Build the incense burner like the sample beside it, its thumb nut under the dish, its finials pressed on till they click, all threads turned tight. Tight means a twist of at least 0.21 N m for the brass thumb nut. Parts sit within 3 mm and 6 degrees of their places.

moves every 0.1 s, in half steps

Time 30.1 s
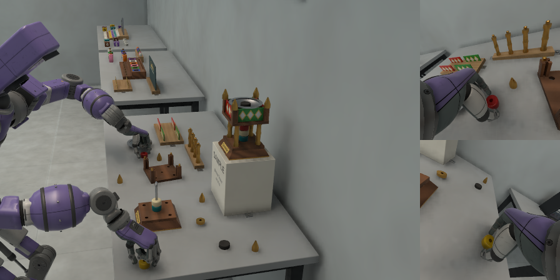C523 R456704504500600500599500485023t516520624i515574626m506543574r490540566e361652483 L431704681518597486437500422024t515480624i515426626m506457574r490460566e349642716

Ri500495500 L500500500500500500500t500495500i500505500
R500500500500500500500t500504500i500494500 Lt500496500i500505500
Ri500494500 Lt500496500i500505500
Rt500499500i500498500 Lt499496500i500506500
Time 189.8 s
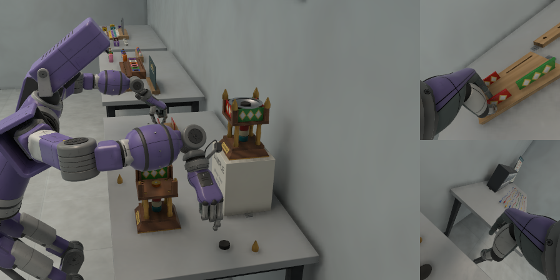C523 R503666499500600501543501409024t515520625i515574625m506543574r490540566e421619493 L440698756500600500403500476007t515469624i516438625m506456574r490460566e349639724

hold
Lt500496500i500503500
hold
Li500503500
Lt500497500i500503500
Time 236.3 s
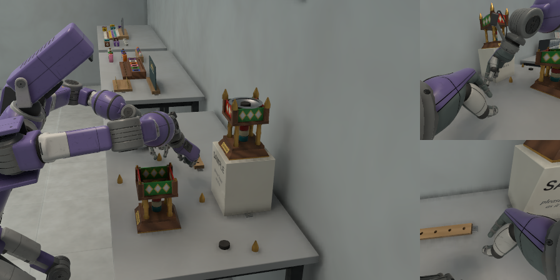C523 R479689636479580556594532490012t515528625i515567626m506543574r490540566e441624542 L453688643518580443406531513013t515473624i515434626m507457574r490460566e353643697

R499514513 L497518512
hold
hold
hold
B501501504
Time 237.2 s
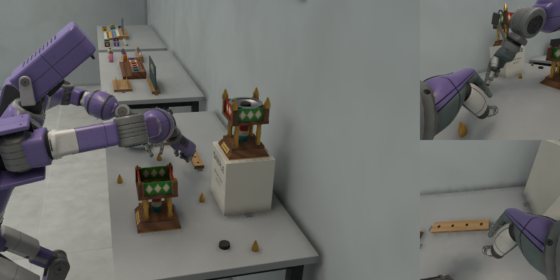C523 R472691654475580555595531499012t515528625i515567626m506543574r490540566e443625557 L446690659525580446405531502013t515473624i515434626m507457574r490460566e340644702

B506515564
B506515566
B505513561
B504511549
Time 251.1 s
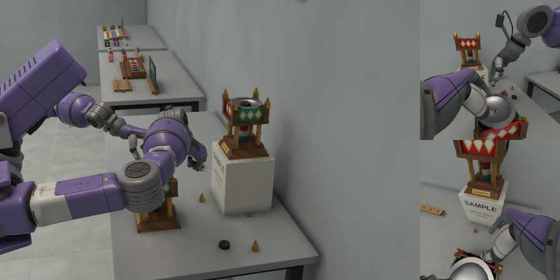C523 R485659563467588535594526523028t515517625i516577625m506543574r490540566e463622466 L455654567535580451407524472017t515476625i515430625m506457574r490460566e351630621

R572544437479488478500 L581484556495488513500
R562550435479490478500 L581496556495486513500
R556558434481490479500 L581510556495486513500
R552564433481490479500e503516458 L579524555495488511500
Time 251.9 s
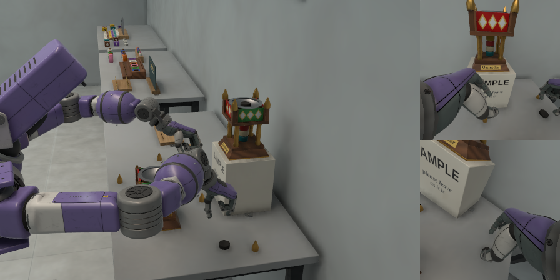C523 R510685534494600505594504534028t515517625i516577625m506543574r490540566e464630451 L488664589529581449410504456017t515476625i515430625m506457574r490460566e378631615

R522554464491496490500 L539590527496492505500e537534483
R512536481496498494500 L526592520498494504500e530534485
R506518492 L516584513499496502500e521536487
L510576508e513534490
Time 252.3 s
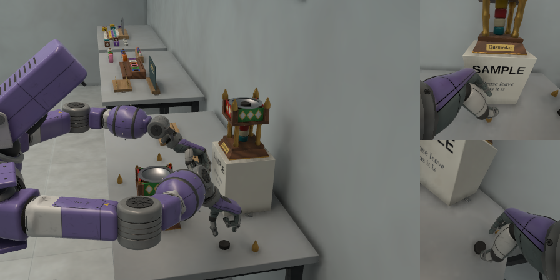C523 R514693528500600500593500536028t515517625i516577625m506543574r490540566e464634449 L495683593528581448412500452017t515476625i515430625m506457574r490460566e385639611

L505560504
L502544501
L502522501
hold
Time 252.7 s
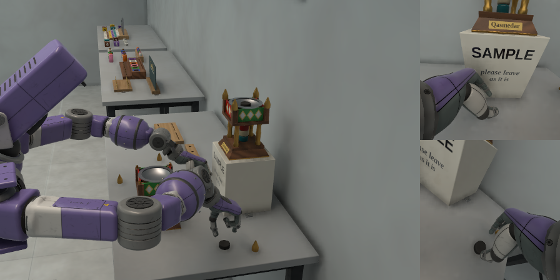C523 R514694528500600500593500536028t515517625i516577625m506543574r490540566e464634449 L495693594528581448412500452017t515476625i515430625m506457574r490460566e386643610

hold
hold
R497514501 L497512501
R497528501 L497526501
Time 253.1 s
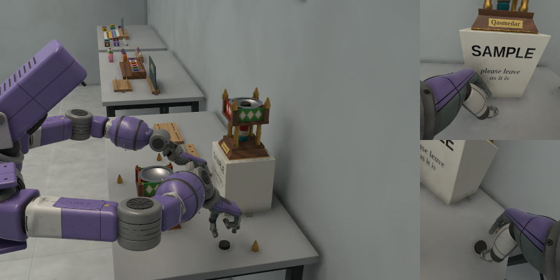C523 R514696528500600500593500536028t515517625i516577625m506543574r490540566e464635449 L495695594528581448412500452017t515476625i515430625m506457574r490460566e386644610

R500538500 L500538500
R500540500e501512509 L502542501
R498538499 L500538500
R500528500 L500528500
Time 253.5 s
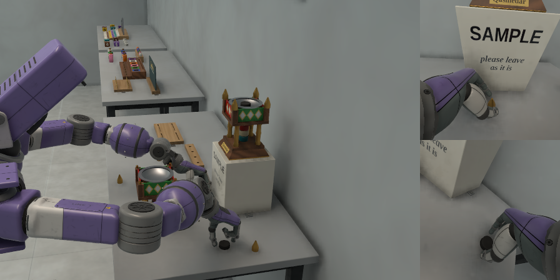C523 R514704528500600500593500536028t515517625i516577625m506543574r490540566e464638450 L495703594528581448412500452017t515476625i515430625m506457574r490460566e387648609

R501516498 L500516500
hold
hold
hold
Rt500506500i500496500 L497500501t500494500i500505500
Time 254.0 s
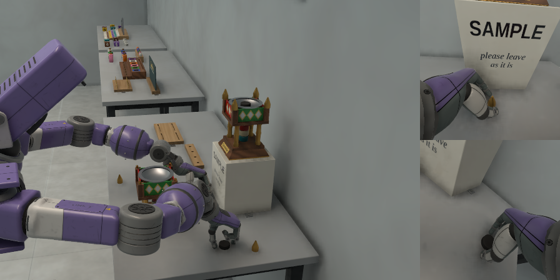C523 R514705528500600500593500536028t515517625i516577625m506543574r490540566e464639450 L495704594528581448412500452017t515475625i515430625m506457574r490460566e387649608

L496500500
Ri500496500 Lt500494500i500505500
Rt500505500i500496500 Lt500495500i500505500
Rt500505500 Lt500495500i500505500
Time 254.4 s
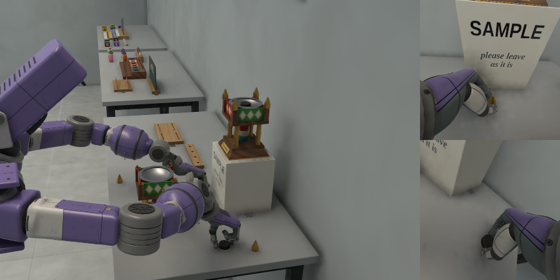C523 R514705528500600500593500536019t515523625i516571625m506543574r490540566e464639450 L495704594528581448412500452008t515469625i515436626m506457574r490460566e387649608

Ri500496500 Lt500496499i500503499
Rt499506499i499496500 L500500500t500489496i501510496m500500498r500500498
R499500502t500502499i499500500 L500498500t502482493i503517493m500500497r500500497
R491494505t501509498i501493499m500500499r500500499 L498484499t502480493i503519493m500500497r500500497
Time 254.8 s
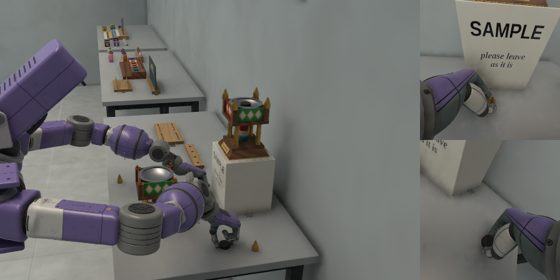C523 R513705528500600500593500536016t515525624i515571625m507543574r490540566e464639450 L495704594528581448412500452005t515467624i516437625m506457572r490460564e386649609

R484484508t501516496i502485496m500500497r500500497 L494466500m500500497r500500497
R470470514t502520494i503480494 L483444499500502500500m500500497r500500497
R457458521m500500497r500500497 L468426498500504500500t503481493m500500497r500500497e468458525
R446448525t502520494i503481494m500500497r500500497 L452418495500506500500m500500497r500500497e450454531
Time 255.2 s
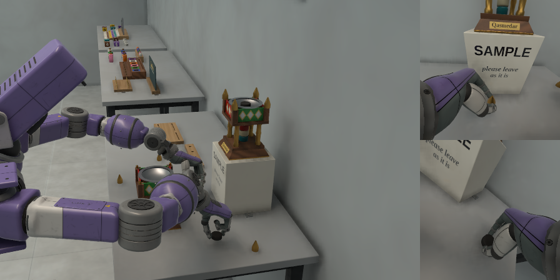C523 R506697532500600500593500536014t515527624i516569625m507544570r490540562e464636450 L490690593528581448411501453005t514467624i515438625m506456568r490460560e382643612

R443444528m500500497 L440420492499508502500e442460530
R445446527m500500497r500500497 L432422491499510502500m500500497r500499497e435468527
R454456522 L428428489500510500500e432470523
R465468516m500500497r500501497 L423432487500512500500m500500497
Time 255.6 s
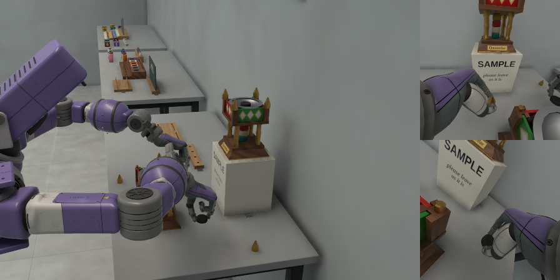C523 R495687537500600500593500536014t515527624i516569625m507544567r490540559e464631452 L474674591524581447409501459005t514467624i515438625m507456565r490459557e368635619

R478480510 L419438486499512502500m500499498r500499499
R489490506m500500497 L418438483499512502500
R497498501m500501498r500501499 L416444478499512502500
L417448471497514501500
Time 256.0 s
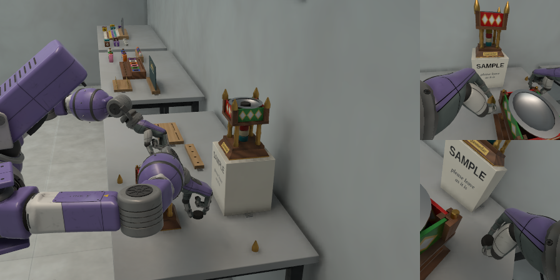C523 R493685538500600500593500536014t515527624i516569625m507544564r490541557e464629453 L456661587520581445406500467005t514467624i515438625m507455563r490458556e352631621

L419452466497514501500
Rm500501499r500502499 L429464453500514500500e448488500
L445480444500512500500
L472494453
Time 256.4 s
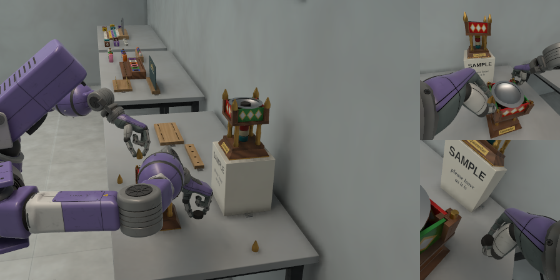C523 R493685538500600500593500536015t515527624i516569625m507545563r490543555e464629453 L442655577515581444403501475005t514467624i515438625m507455563r490458556e341630621

L492504466499504502500t504481494r500499500
L501504481
hold
hold
L500500500
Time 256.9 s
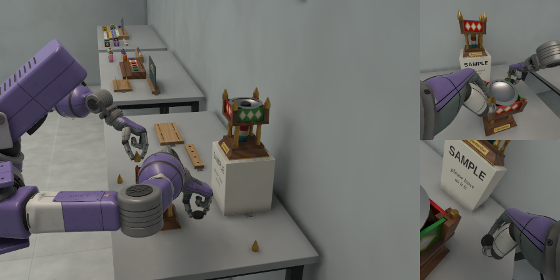C523 R493685538500600500593500536015t515527624i516569625m507545563r490544555e464629453 L442655574514581443403500476006t515467624i515438625m507455563r490457556e342630621

L500502500
L500506500
L498510499499500502500
L498510499
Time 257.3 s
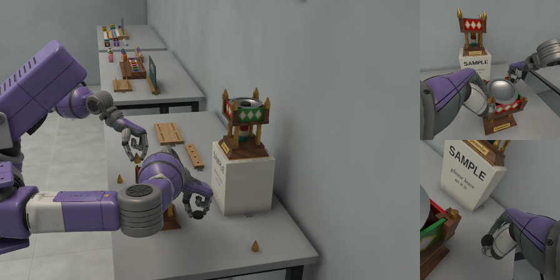C523 R493685538500600500593500536015t515527624i516569625m507545563r490544555e464629453 L442657574513581443403499476006t515467624i515438625m507455563r490457556e342630621

L498510499499500502500
L500510500
L500508500
L500508500
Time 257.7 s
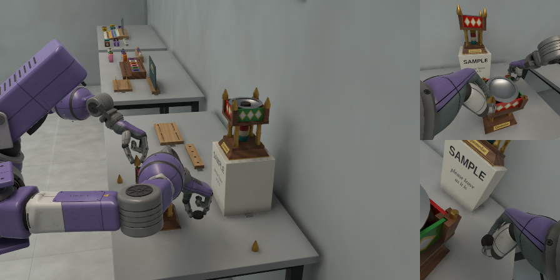C523 R493685538500600500593500536015t515527624i516569625m507545563r490544555e464629453 L442659574513581443403499476006t515467624i515438625m507455563r490457556e342630621

L500510500
L500512500
hold
Rt503519494 L500496500
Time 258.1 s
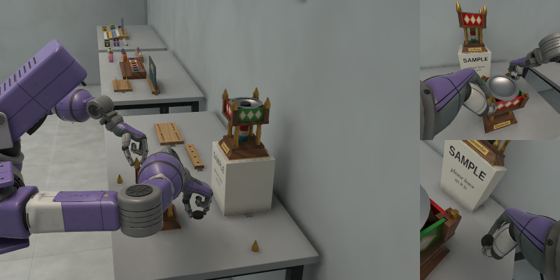C523 R493685538500600500593500536015t515527624i516569625m507545563r490544555e464629453 L442661573513581443403498476006t515467624i515438625m507455563r490457556e341631621

hold
hold
hold
hold
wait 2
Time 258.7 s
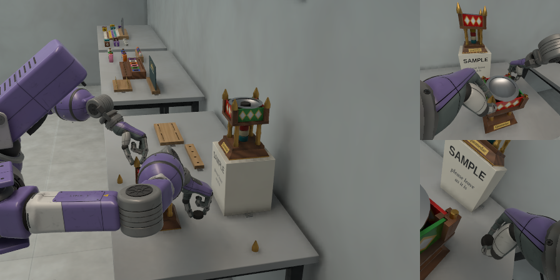C523 R493685538500600500593500536015t516527624i516569625m507545563r490544555e464629453 L442660574513581443403499476006t515467624i515438625m507455563r490457556e341631621

L500504500
L502506501
hold
hold
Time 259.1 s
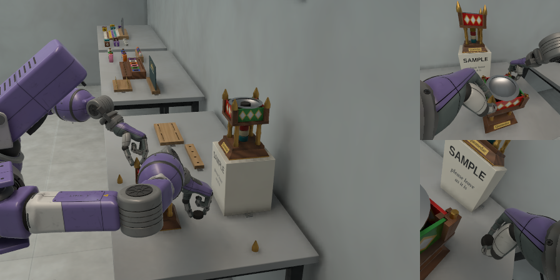C523 R493685538500600500593500536015t516527624i516569625m507545563r490544555e464629453 L442661574513581443403498476006t516467624i515438625m507455563r490457556e341631621

L500500500t503483494i503516495
Lt501492498i501507498
Lt500501500i499500500
Lt500501500i500499500
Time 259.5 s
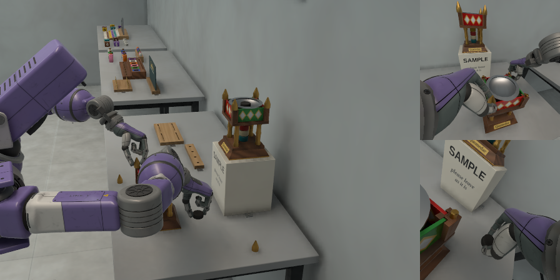C523 R493685538500600500593500536015t516527624i516569625m507545563r490544555e464629453 L442661574513581443403498476007t515468625i515437625m507455563r490457556e341631621

Lt500501500i500499500
Lt500502500i500498500
Lt500504500i500496500
Lt500509500i500493500m500500502r500502504
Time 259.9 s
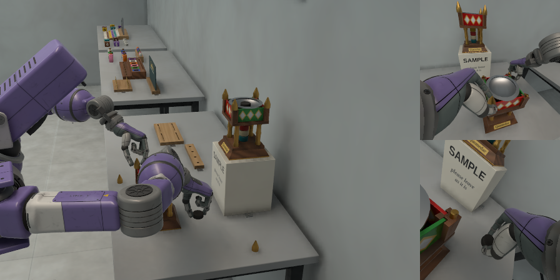C523 R493685538500600500593500536015t516527624i516569625m507545563r490544555e464629453 L442661574513581443403499476011t515471625i515434625m507455563r490457556e341631621

L500500500504500502500m500502507r500501505
L501500498512500503500m500501509r500501505
L502498496522500505500r500501505
L502498494530500506500m500499504r500501505
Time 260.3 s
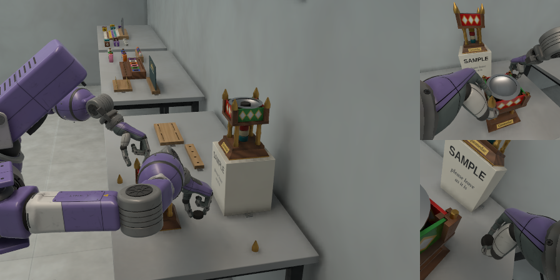C523 R493685538500600500593500536015t516527624i516569625m507545563r490544555e464629453 L442661574511586450403499476021t515478625i515428625m507457572r490459562e344630621

L500498494534500508500
Rt501519495i502480494 L500498494536500508500
L503498493536500508500
L503498493536500508500m500500501
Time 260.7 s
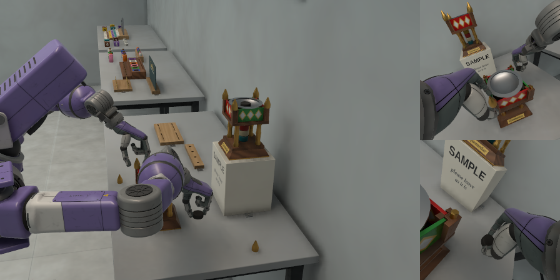C523 R493685538500600500593500536015t516527624i516569625m507545563r490544555e464629453 L442661573506597475403500476021t515478625i515428625m507456573r490459566e353626621

L503500493534500508500
L500500494529500508500e541474491
L500500496524500506500
L502498496516500504500
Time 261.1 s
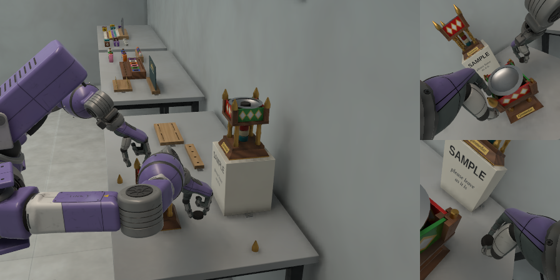C523 R493685538500600500593500536015t516527624i516569625m507545563r490544555e464630453 L442661573501600497403500476021t515478625i515428625m507456574r490459566e361622619

L501500498507500503500
L500500500
hold
hold
L500500500500502500500t500494500i500504500
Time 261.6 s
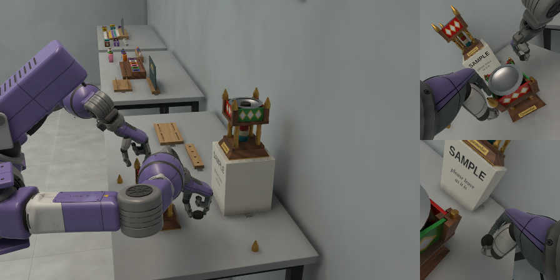C523 R493685538500600500593500536015t516527624i516569625m507545563r490544555e464629453 L442661573500600500403500476021t515478625i515428625m507456574r490459566e363621619

L500502500
Lt500495500i500504500
Lt500495500i500504500
Lt500495500i500504500
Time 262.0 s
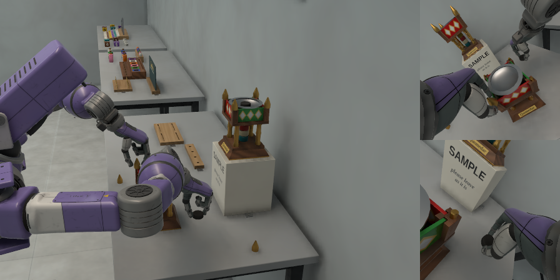C523 R493685538500600500593500536015t516527624i516569625m507545563r490544555e464629453 L442661573500600500403500476012t515472625i515433625m507456574r490459566e363621619

Li500504500
Lt500495500i500504500
Lt499500500i500504500
Lt500493498i500506499
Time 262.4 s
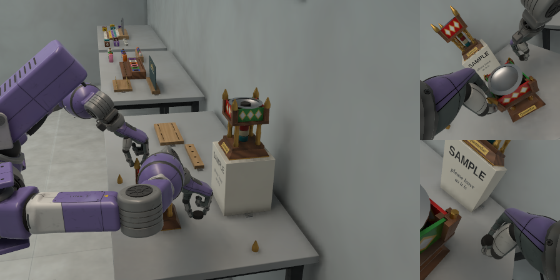C523 R493685538500600500593500536015t516527624i516569625m507545563r490544555e464629453 L442661573500600500403500476008t515469625i515436626m507456574r490459566e363621619

Lt502479492i503519493m500500497r500500498
L500500500t504467485i506529486r500500497
Lt505465483i507532483m500500497r500500497
Lt504465483i506533483m500500497r500500497
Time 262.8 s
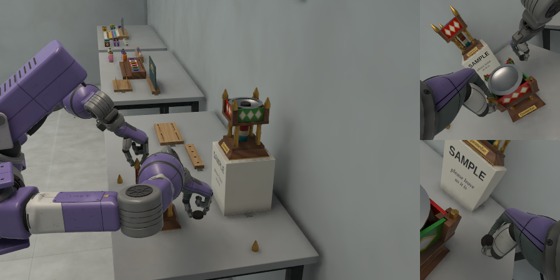C523 R493685538500600500593500536015t516527624i516569625m507545563r490544555e464629453 L442661573500600500403500476004t515466624i515439625m507456571r490459563e363621619

Lm500500497r500500497
Li506532484m500500497r500500497
Lm500500497r500500497
Rt500519495
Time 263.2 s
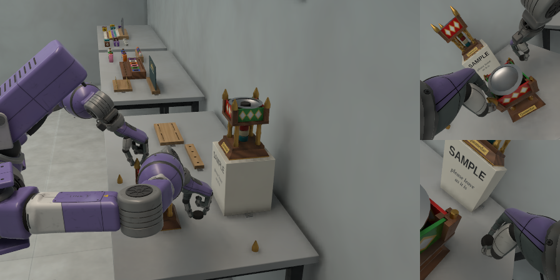C523 R493685538500600500593500536015t516527624i516569625m507545563r490544555e464629453 L442661573500600500403500476004t513466624i517439625m507456568r490459559e363621619

L500502500t507466483m500500497r500499497
L500506500
L500510500m500500497
L500514500m500499498r500499499
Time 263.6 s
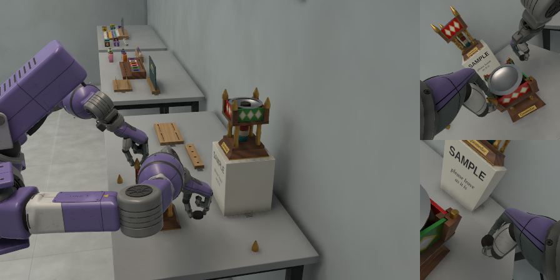C523 R493685538500600500593500536015t515527624i516568625m507545563r490544555e464629453 L442661573500600500403500476004t514466624i516439625m507456564r490458556e363621619

L500518500
L500522500
L502526501
L502528501
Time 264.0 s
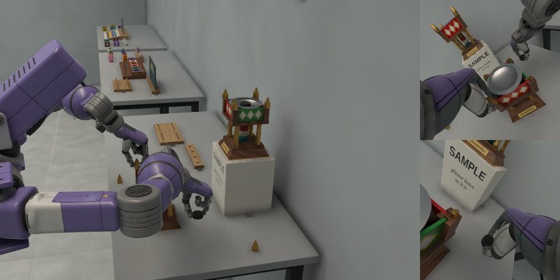C523 R493685538500600500593500536015t515527624i516568625m507545563r490544555e464629453 L442662573501600500403501476005t513467624i516439625m507455563r490457556e363622619

L502532501499500502500
L499536502
L499540502
L499538502
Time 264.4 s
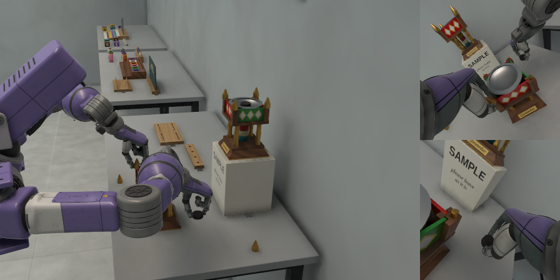C523 R493685538500600500593500536015t515527624i516568625m507545563r490544555e464630453 L442663573502600500403502476006t513468624i516440624m507455563r490457556e363623619

L502502501499500502500
Rt503520494 L499500502
L502504501499500502500
hold
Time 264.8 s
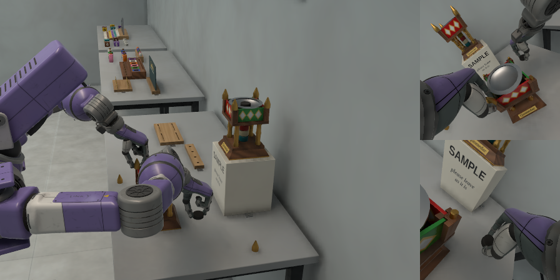C523 R493685538500600500593500536015t515527624i516568625m507545563r490544555e464630453 L442663573501600500403501476006t514468624i517440624m507455563r490457556e363623619

Lt505463483
hold
L500502500499500502500
L498500499
L500496500
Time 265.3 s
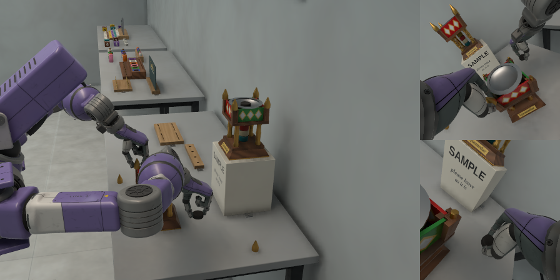C523 R493685538500600500593500536015t515527624i516568625m507545563r490544555e464629453 L442662573501600500403500476005t513467624i516440625m507455563r490457556e363622619

L499494502
hold
L500494500
hold
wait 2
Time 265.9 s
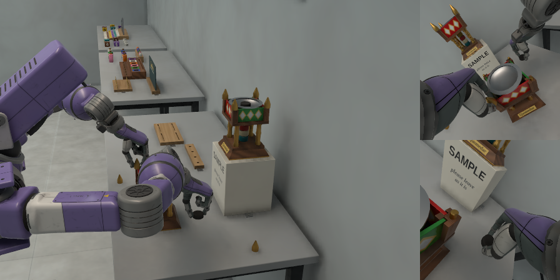C523 R493685538500600500593500536015t515527624i516568625m507545563r490544555e464629453 L442662573500600500403500476005t513467624i516439625m507455563r490457556e363622619

R498486499 Lt506467486i505529486
R497468501 Lt503484495i502514495
R494446504 Lt500500499i501500500
R487428510 Lt500501500i500499500
